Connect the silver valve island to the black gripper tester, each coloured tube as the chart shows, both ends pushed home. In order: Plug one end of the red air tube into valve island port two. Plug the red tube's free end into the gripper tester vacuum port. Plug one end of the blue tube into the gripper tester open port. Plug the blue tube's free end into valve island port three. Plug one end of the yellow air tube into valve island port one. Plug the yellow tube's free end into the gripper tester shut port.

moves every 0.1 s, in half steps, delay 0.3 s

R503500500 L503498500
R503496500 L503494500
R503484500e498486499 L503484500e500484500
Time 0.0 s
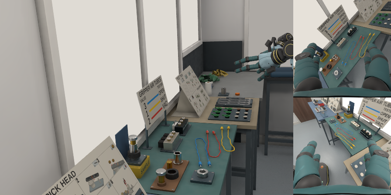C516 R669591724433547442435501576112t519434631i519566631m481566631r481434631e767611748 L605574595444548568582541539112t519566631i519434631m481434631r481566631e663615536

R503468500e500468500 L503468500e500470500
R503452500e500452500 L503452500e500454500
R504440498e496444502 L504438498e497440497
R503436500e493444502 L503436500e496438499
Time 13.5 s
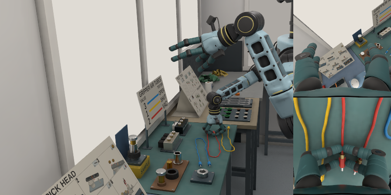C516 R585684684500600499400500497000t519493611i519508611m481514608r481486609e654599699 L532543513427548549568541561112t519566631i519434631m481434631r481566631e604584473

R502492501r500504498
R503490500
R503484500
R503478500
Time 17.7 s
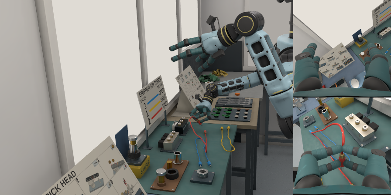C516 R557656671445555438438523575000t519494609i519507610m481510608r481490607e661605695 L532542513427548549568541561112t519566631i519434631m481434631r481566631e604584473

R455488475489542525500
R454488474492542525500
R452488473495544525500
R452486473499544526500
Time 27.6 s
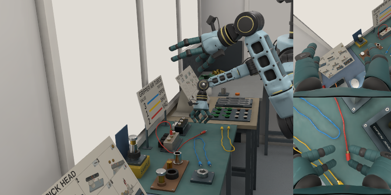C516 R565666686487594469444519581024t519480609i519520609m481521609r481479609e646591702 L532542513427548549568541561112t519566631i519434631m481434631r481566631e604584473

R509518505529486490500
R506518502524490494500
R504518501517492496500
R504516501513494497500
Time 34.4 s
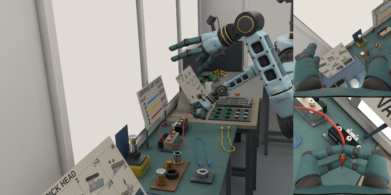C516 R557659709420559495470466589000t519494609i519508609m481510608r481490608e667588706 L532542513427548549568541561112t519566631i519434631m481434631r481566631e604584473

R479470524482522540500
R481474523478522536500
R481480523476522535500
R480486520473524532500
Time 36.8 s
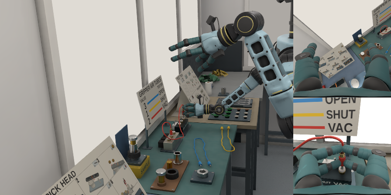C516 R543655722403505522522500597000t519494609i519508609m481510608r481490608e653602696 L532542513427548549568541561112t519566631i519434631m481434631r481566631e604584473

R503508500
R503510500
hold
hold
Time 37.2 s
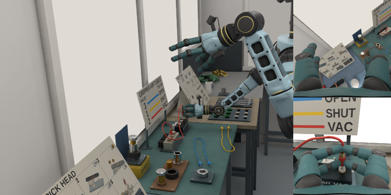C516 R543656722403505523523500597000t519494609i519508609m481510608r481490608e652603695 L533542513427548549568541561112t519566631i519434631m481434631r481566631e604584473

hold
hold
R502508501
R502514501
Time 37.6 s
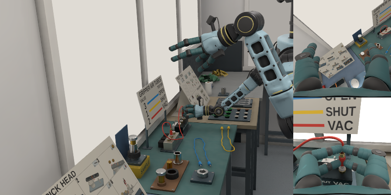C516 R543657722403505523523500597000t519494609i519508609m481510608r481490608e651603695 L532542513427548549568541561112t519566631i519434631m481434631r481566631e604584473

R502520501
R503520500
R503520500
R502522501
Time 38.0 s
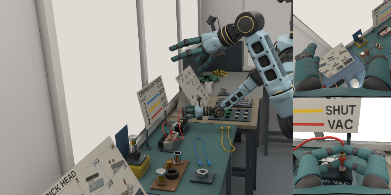C516 R543658722403505523523500597000t519494609i519508609m481510608r481490608e650604694 L532542513427548549568541561112t519566631i519434631m481434631r481566631e604584473

R502518501498500499500
hold
Ri500487490
hold
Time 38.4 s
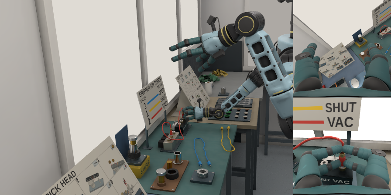C516 R543660722403504523523500597000t519494609i519507609m481510608r481490608e649604692 L533542512427548549568541561112t519566631i519434631m481434631r481566631e604584473

hold
R502508501
R502502501
R502498501
R502496501
hold
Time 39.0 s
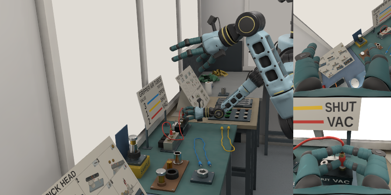C516 R543660722403505523523500597000t519494609i519507609m481510608r481490608e648604692 L533543512427548549568541561112t519566631i519434631m481434631r481566631e604584473

R503496500
hold
hold
hold
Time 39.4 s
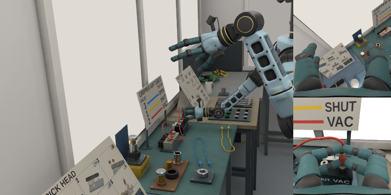C516 R543660722403506522522500597000t519494609i519507609m481510608r481490608e650604693 L532542513427548549568541561112t519566631i519434631m481434631r481566631e604584473

R502496501
Rt500508493
R502498501t500503495i500493493m500494494r500506494
Rt500493499i500504498m500503499r500497499
Rt500488500i500512500m500509501r500491501
R503500500t500489501i500514501m500511502r500489502
R506500500t500489501m500510502r500489502
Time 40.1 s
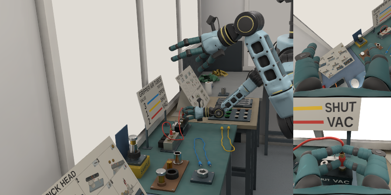C516 R543659722403505522522500597000t519493608i519508608m481510608r481489608e650604693 L532542513427548549568541561112t519566631i519434631m481434631r481566631e604584473

R511500496t500495500i500505501m500505501r500495501
R521498497r500499500
R529496493
R542490491
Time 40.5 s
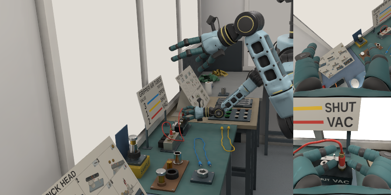C516 R543659722403505523523500597024t519480609i519520609m481520609r481479609e650604693 L532542513427548549568541561112t519566631i519434631m481434631r481566631e604584473

R546486489
R542486491490504497500
R532490490481508492500
R522494487471512488500
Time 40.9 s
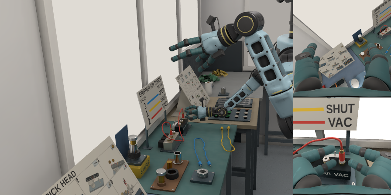C516 R548659721403506523523500597025t519480609i519520609m481521609r481479609e655603695 L532542513427548549568541561112t519566631i519434631m481434631r481566631e604584473

R518498479465514486500
R514502470462514486500
R515506463460512485500
R513508456460512485500
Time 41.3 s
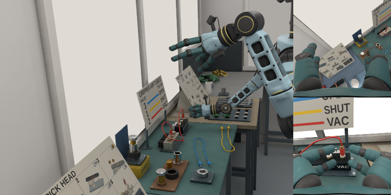C516 R554657719405515527529513595025t519480609i519520609m481521609r481480609e664600699 L532542513427548549568541561112t519566631i519434631m481434631r481566631e604584473

R511510449460512485500
R508514441462512483500
R508516431463512482500
R506518421464512480500
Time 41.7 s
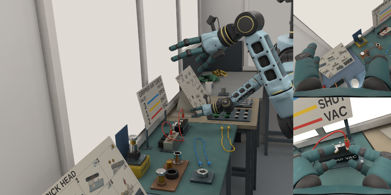C516 R556659712409530529539531587025t519480609i519520609m481521609r481480609e668598701 L532542513427548549568541561112t519566631i519434631m481434631r481566631e604584473

R508518410463514479500
R506518400464514478500
R506518390467514474500
R504518383471512473500
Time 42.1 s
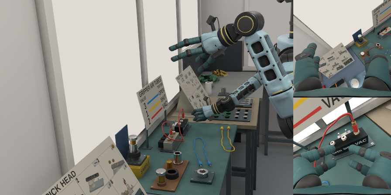C516 R557662699416546528549544575025t519480609i519520609m481521609r481480609e666597701 L532542513427548549568541561112t519566631i519434631m481434631r481566631e604584473

R504514378473514470500
R503512375476514469500
R505510373479516466500
R502506376481516466500
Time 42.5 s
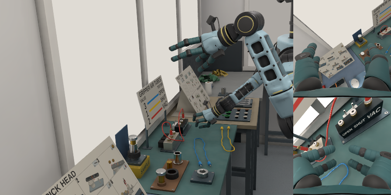C516 R558666679426563524562548562025t519480609i519520609m481521609r481480609e660600699 L532542513427548549568541561112t519566631i519434631m481434631r481566631e604584473

R502502376481516466500
R502500379481518466500
R502500379483518465500
R503498382483520465500
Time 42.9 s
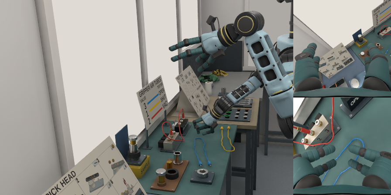C516 R559668660441577523575542551025t519480609i519520609m481521609r481480609e652605693 L532542513427548549568541561112t519566631i519434631m481434631r481566631e604584473

R505496382483520465500
R506494385481522466500
R506494387481524466500
R506494390480526468500
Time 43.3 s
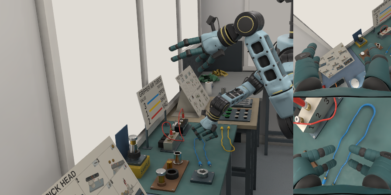C516 R559668639460590519587530538025t519480609i519520609m481521609r481480609e640611681 L532543513427548549568541561112t519566631i519434631m481434631r481566631e604584473

R508494394479526469500
R507498404479524475500
R507504420481522479500
R506510440483520483500
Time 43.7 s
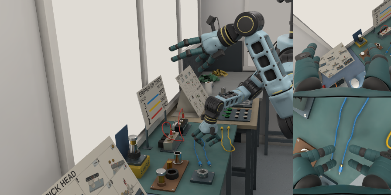C516 R561668619482597513596515522025t519480609i519520609m481521609r481480609e629613665 L532543513427548549568541561112t519566631i519434631m481434631r481566631e604584473

R506512458486518486500
R505514475489514491500
R505514488493510496500
R504510495
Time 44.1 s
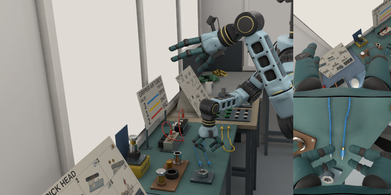C516 R562669604498600503600502506025t519480609i519520609m481521609r481480609e623613651 L532543513427548549568541561112t519566631i519434631m481434631r481566631e604584473

R504504501497502500500
hold
hold
R502500501
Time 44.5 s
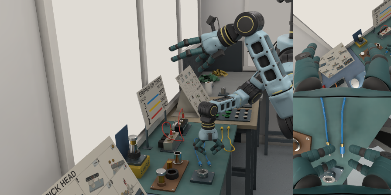C516 R562671603500600500600500502025t519480609i519520609m481521609r481480609e623613649 L532543513427548549568541561112t519566631i519434631m481434631r481566631e604584473

R502502501
R502512501
R502526501
R502540501503500500500
R502546501
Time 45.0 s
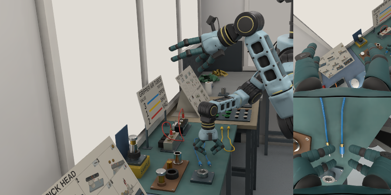C516 R562671603500600500600500502025t519480609i519520609m481521609r481480609e624613649 L532543513427548549568541561112t519566631i519434631m481434631r481566631e604584473

R502544501
R502538501
R503528503
R503520503
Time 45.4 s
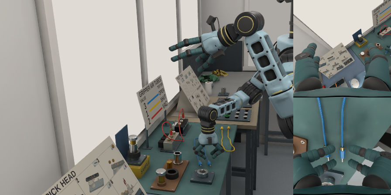C516 R562678603500600501600500502025t519480609i519520609m481521609r481480609e624613647 L532543513427548549568541561112t519566631i519434631m481434631r481566631e604584473

R503510500
hold
hold
hold
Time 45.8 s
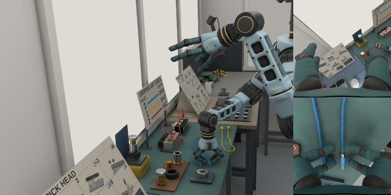C516 R562683603500600501600500502025t519480609i519520609m481521609r481480609e624613646 L532543513427548549568541561112t519566631i519434631m481434631r481566631e604584473

Rt500505500i500495500m500495500r500505500
R503498503
Rt500505500i500495500m500495500r500505500
Rt500505500i500495500m500495500r500505500
Rt500505500i500495500m500495500r500505500
